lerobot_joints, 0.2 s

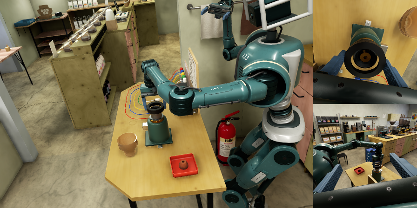R joints 51 44 23 117 -53 90 -16, 306 -244 521, 19 98 -7, 96 -18 21, 110. L joints 92 37 -86 87 -88 96 160, 515 181 193, 0 0 -100, 94 34 0, 83. Torso joints 405. Base. Camera 87 1086 798, 36 -78 -51, -93 -35 -12
{"right_j1.pos": 50.6, "right_j2.pos": 44.2, "right_j3.pos": 23.4, "right_j4.pos": 116.9, "right_j5.pos": -52.7, "right_j6.pos": 89.7, "right_j7.pos": -15.7, "right_grip.pos": 100, "left_j1.pos": 92.3, "left_j2.pos": 36.7, "left_j3.pos": -86.0, "left_j4.pos": 87.1, "left_j5.pos": -88.5, "left_j6.pos": 95.7, "left_j7.pos": 160.3, "left_grip.pos": 76, "t1.pos": 405.0, "forward.pos": 0.0, "left.pos": 0.0, "turn_left.pos": 0.0}

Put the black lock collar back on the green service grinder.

{"right_j1.pos": 50.6, "right_j2.pos": 44.2, "right_j3.pos": 23.4, "right_j4.pos": 116.9, "right_j5.pos": -52.7, "right_j6.pos": 89.7, "right_j7.pos": -15.7, "right_grip.pos": 100, "left_j1.pos": 92.0, "left_j2.pos": 36.7, "left_j3.pos": -86.1, "left_j4.pos": 86.9, "left_j5.pos": -88.7, "left_j6.pos": 95.4, "left_j7.pos": 160.5, "left_grip.pos": 67, "t1.pos": 405.0, "forward.pos": -0.2, "left.pos": -0.1, "turn_left.pos": 0.0}
